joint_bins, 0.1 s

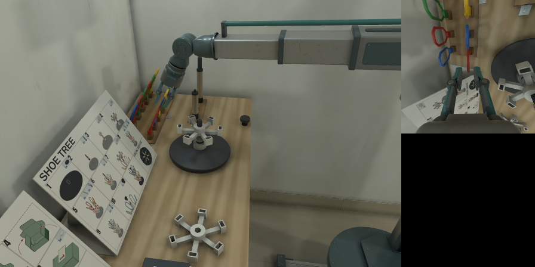R joints 9 85 170 173 4 -61 -101, 931 -128 181, 41 0 -91, -91 -1 -41, 24. Torso joints 705. Base. Camera 652 834 749, 12 -80 -59, -99 -14 -1

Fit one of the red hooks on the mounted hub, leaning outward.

128 128 128 128 128 128 128 64 128 128 128 128
